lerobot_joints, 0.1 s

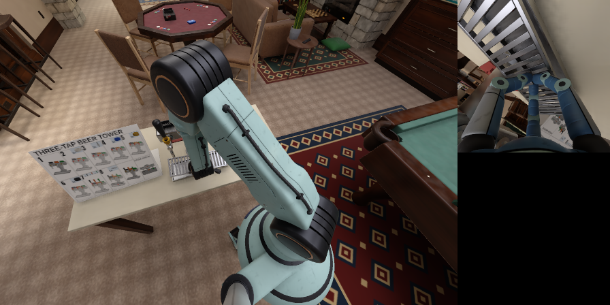R joints -24 41 134 -150 34 67, 428 136 75, 54 -3 -84, -23 96 -18, 2, tips 0 -11 146, 6 3 145, -9 5 147. Torso joints 310. Base. Camera 29 176 788, 46 -26 -85, -49 -87 0
{"j1.pos": -24.4, "j2.pos": 41.2, "j3.pos": 133.7, "j4.pos": -149.8, "j5.pos": 33.5, "j6.pos": 66.9, "grip.pos": 2, "thumb_x.pos": 0.0, "thumb_y.pos": -10.6, "thumb_z.pos": 145.9, "index_x.pos": 5.5, "index_y.pos": 2.7, "index_z.pos": 145.4, "middle_x.pos": -9.1, "middle_y.pos": 5.1, "middle_z.pos": 146.5, "t1.pos": 309.9, "forward.pos": 0.0, "left.pos": 0.0, "turn_left.pos": 0.0}

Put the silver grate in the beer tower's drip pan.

{"j1.pos": -23.5, "j2.pos": 42.6, "j3.pos": 131.7, "j4.pos": -150.2, "j5.pos": 33.0, "j6.pos": 66.8, "grip.pos": 0, "thumb_x.pos": -1.0, "thumb_y.pos": 3.3, "thumb_z.pos": 137.9, "index_x.pos": 1.4, "index_y.pos": -0.3, "index_z.pos": 142.5, "middle_x.pos": 5.6, "middle_y.pos": -10.9, "middle_z.pos": 133.8, "t1.pos": 310.0, "forward.pos": 0.1, "left.pos": 0.2, "turn_left.pos": 0.0}
